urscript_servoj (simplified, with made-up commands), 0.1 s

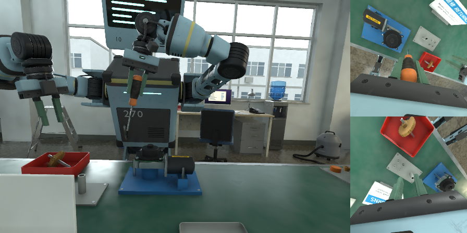R joints 129 54 -82 111 -71 96 8, 454 -229 215, -6 17 -98, -79 60 15, 29. L joints 139 20 -75 106 110 -95 -74, 400 5 310, 7 -17 -98, 24 -95 18, 29. Torso joints 377. Base. Camera 995 108 318, -99 6 -15, 5 100 4
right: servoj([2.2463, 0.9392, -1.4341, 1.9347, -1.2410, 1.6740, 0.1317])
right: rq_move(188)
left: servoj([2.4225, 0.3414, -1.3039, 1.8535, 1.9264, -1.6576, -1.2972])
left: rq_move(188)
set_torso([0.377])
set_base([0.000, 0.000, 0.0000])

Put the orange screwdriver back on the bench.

right: servoj([2.2554, 0.9064, -1.4204, 1.8316, -1.1443, 1.6438, 0.4986])
right: rq_move(179)
left: servoj([2.2857, 0.4257, -1.2680, 1.9152, 1.7080, -1.4188, -1.3819])
left: rq_move(254)
set_base([0.000, 0.000, 0.0001])
